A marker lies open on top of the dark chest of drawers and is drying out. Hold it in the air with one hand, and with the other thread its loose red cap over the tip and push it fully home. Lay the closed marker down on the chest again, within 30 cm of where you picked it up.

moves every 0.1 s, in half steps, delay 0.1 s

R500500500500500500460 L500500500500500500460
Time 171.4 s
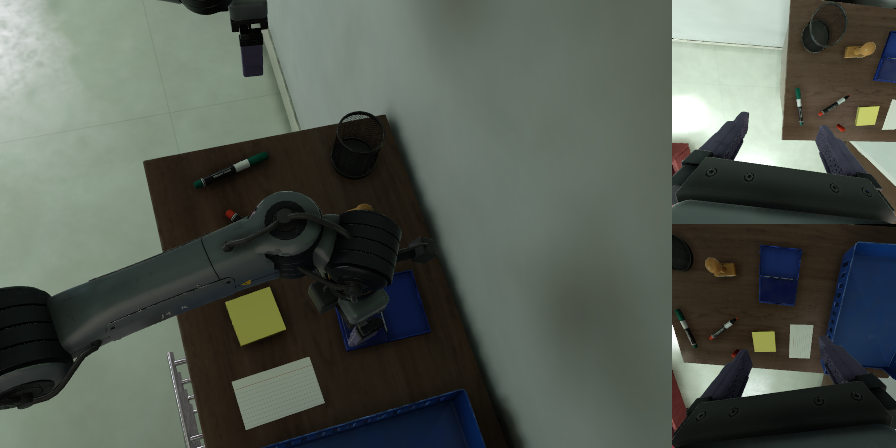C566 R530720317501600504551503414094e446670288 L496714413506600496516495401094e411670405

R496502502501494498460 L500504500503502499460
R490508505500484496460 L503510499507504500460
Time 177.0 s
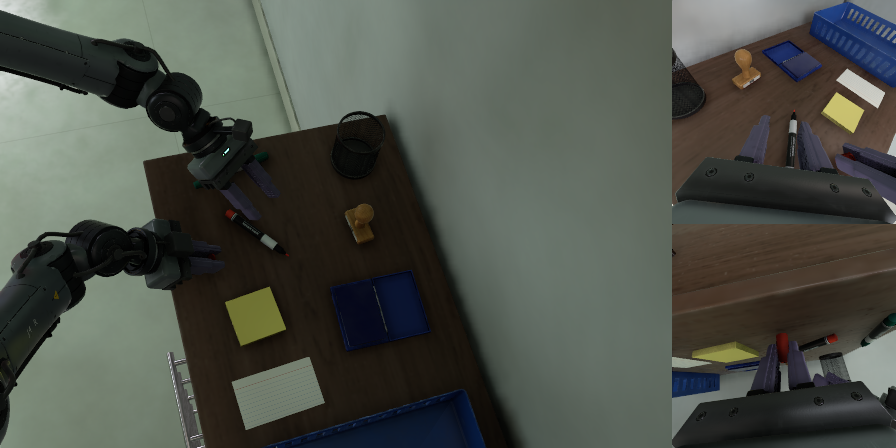C566 R487769349569569521472499596015e433675271 L505759369565562455442500418040e398675386

R536470485526504514500 L489500495
R548474481538508519500 L486500496
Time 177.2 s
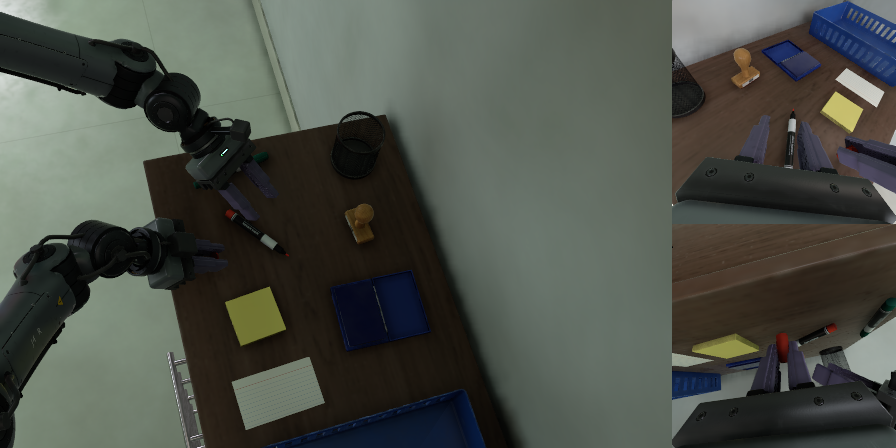C566 R489766349568569524473494596015e435675268 L505759369564562455442500418040e398675386

R556478476544510524500 L485500493
R559482474546508529500 L483500494
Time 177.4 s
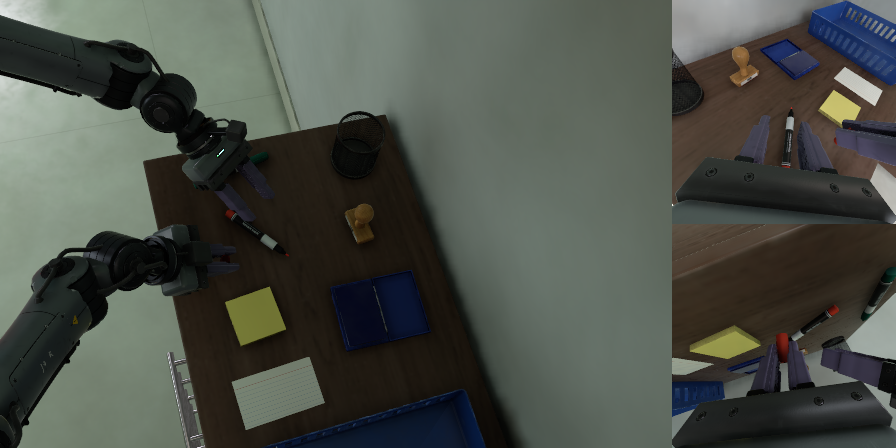C566 R496762346563570534478474594015e437672257 L503759368564562455442500418040e395676384

R561482475544508531500e527476451 L483500494
R556484476540508530500e530478464 L486498496
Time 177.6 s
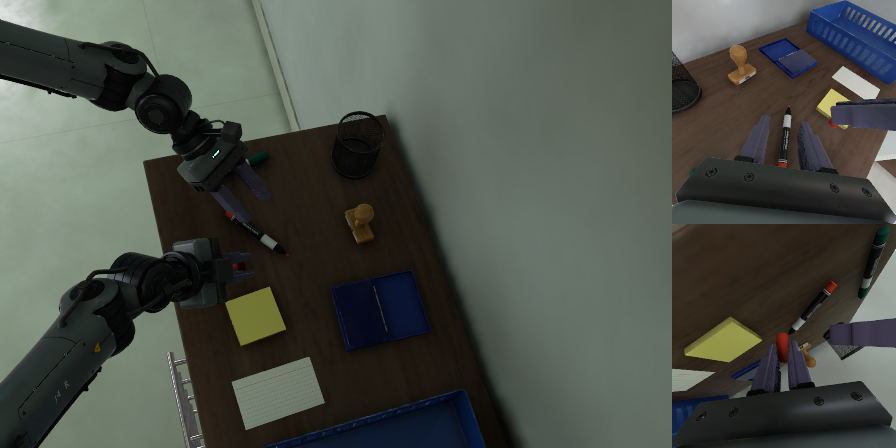C566 R501761344558570541483461590015e438671254 L501759368564562455442500418040e394676384

R542488482530506524500 L489500495
R526492488520504517500 L492500497
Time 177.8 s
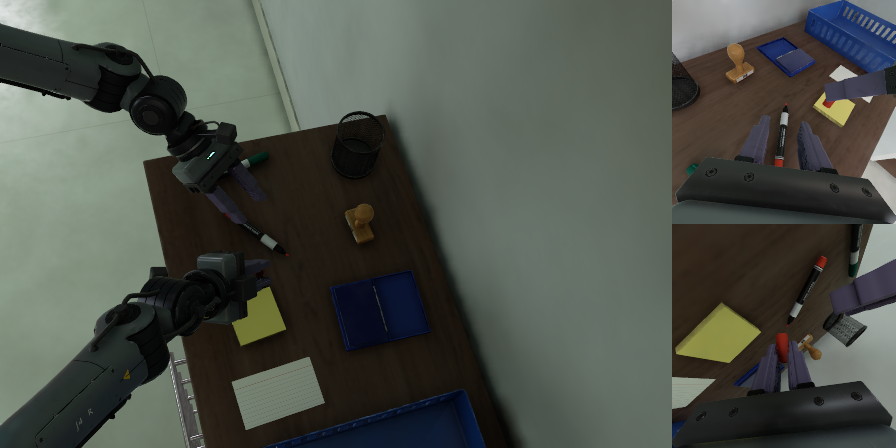C566 R507759341552569550492446584013e441668250 L500759367565562455442500418040e392676383

R513496494511502509500 L496500500
hold
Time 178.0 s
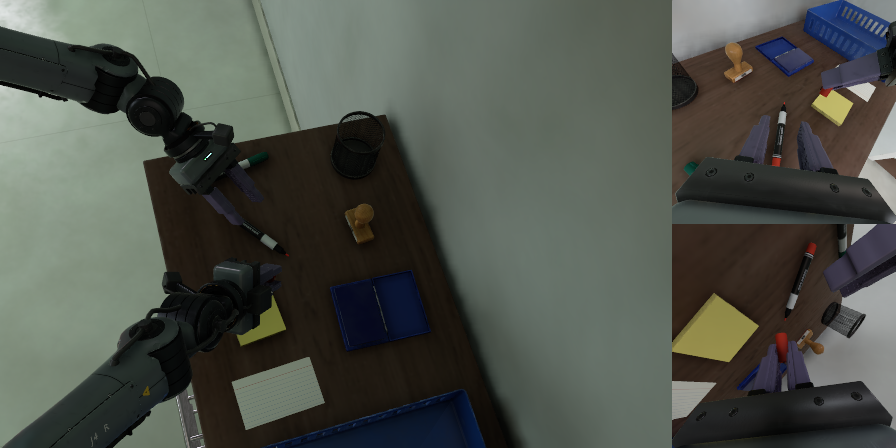C566 R511758339547568556498438578014e443667248 L499759366565562455442500418040e391676382

hold
R502500501500500500500
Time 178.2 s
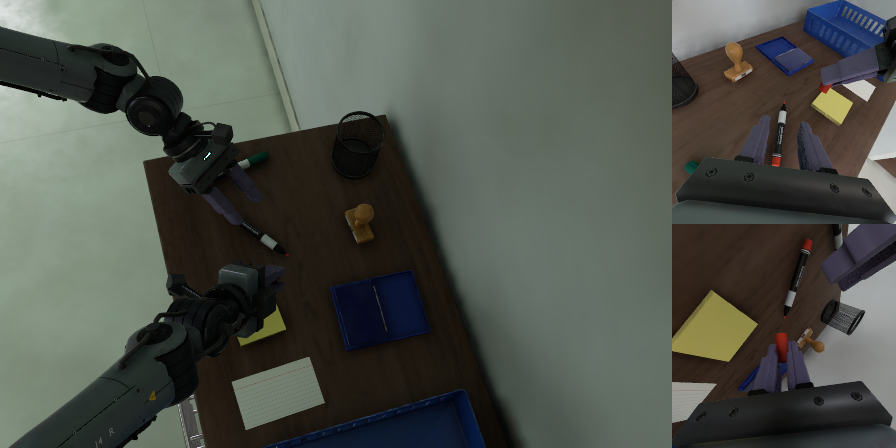C566 R511758339547568556498437578014e443667248 L499759367565562455442500418040e391676382

hold
hold
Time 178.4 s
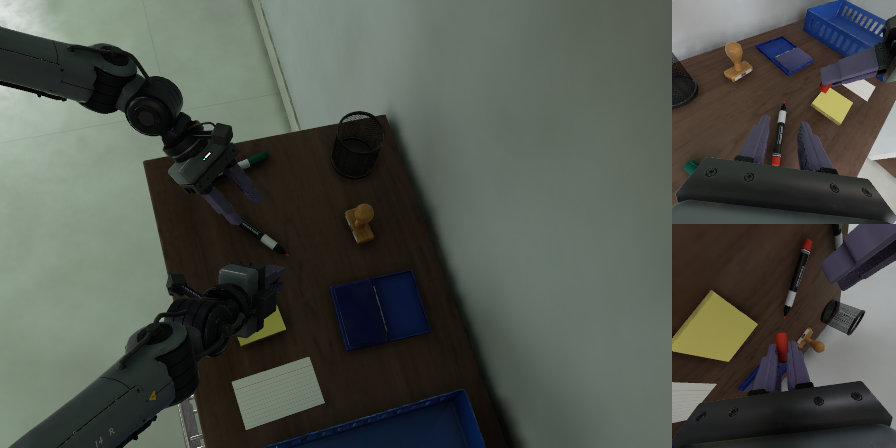C566 R511758339547568556498437578014e443667248 L499759367565562455442500418040e391676382

hold
L502508497
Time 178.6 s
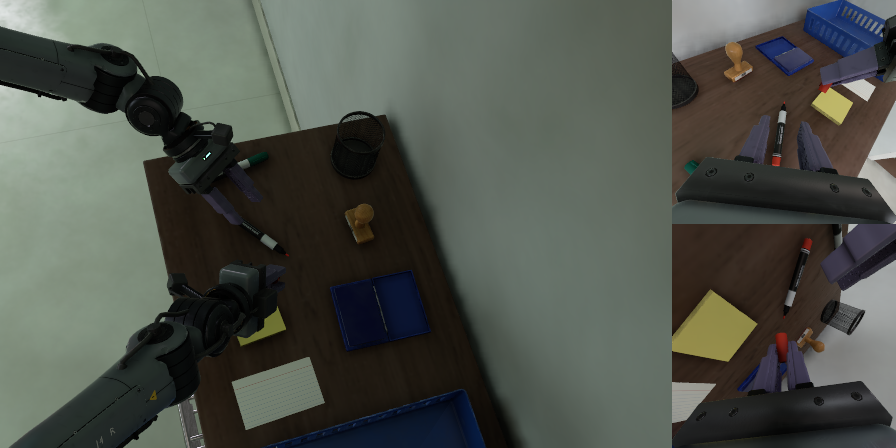C566 R511758339547568556498437578014e443667248 L499759367565562455442500418040e391676382

L508518495
L516532489
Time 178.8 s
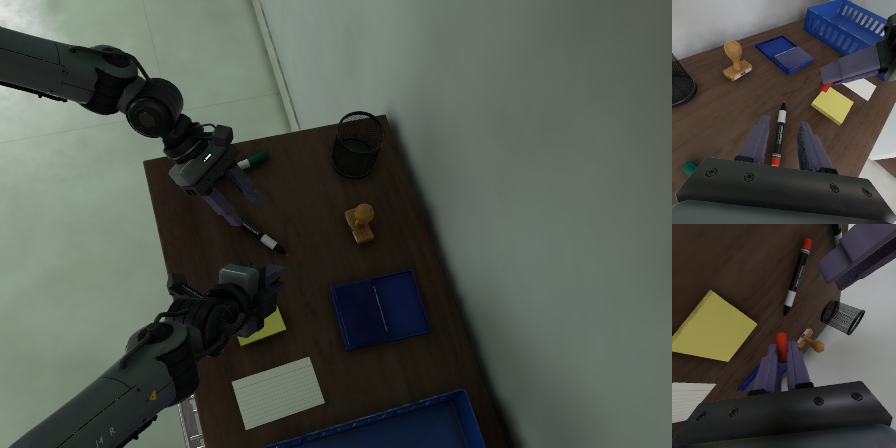C566 R511758339547568556498437578014e443667248 L499761366564562455442500418040e393676383

L523542486
L523544486
